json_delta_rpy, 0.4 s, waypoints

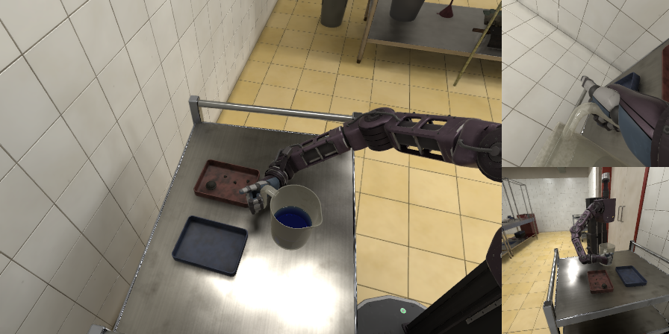R 466 -348 934, 7 98 17, 100 -6 -7, 0, tips 54 81 66, 19 41 54, 4 37 55, -10 36 52, -24 40 51. Camera 547 57 1641, -9 -61 -79, -99 17 -2

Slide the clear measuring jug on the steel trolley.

{"arm": {"position": {"x": 2.2, "y": -2.7, "z": -3.6}, "rotation": {"roll": -0.1, "pitch": -0.3, "yaw": -0.3}, "thumb": {"thumb_x": 0.7, "thumb_y": -0.6, "thumb_z": 0.4}, "index": {"index_x": 0.0, "index_y": 0.0, "index_z": -2.7}, "middle": {"middle_x": 0.0, "middle_y": 0.2, "middle_z": -2.9}, "ring": {"ring_x": 0.1, "ring_y": 0.3, "ring_z": -2.4}, "little": {"little_x": 0.0, "little_y": 0.0, "little_z": -1.0}}}
